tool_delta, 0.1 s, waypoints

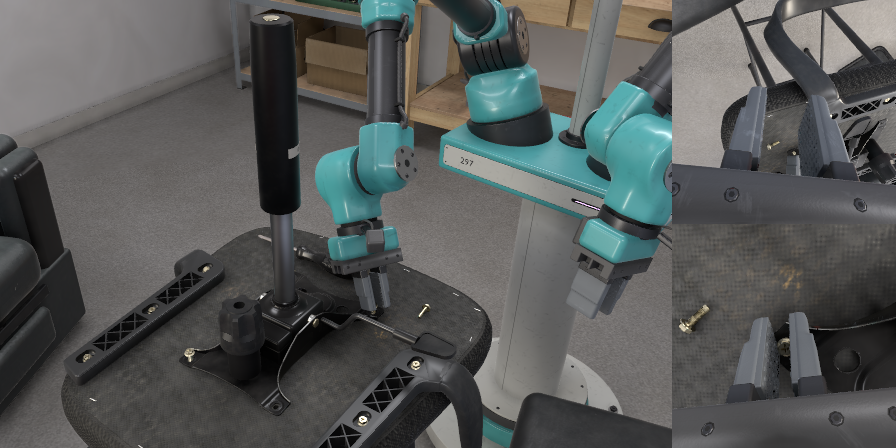R 57 633 801, 20 85 -49, -93 0 -37, 12. L 314 522 659, -26 95 -15, -76 -30 -57, 27. Camera 1450, 0 53 85, 100 0 0

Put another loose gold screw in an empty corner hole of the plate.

R500500500500500500507 L499501500501500499500
